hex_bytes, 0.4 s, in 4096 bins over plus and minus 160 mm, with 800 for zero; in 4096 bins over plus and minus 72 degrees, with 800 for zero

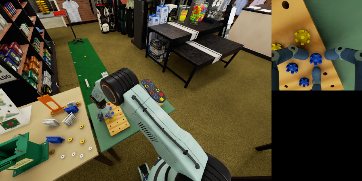R -238 756 384, 0 100 -1, -90 1 43, 34, tips 0 -25 132, 21 12 132, -22 13 132. Base. Camera 773, 0 76 66, 100 0 0

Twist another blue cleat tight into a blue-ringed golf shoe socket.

800800800800800800D5F8008478017B97E17FF8307DB7FC800800800
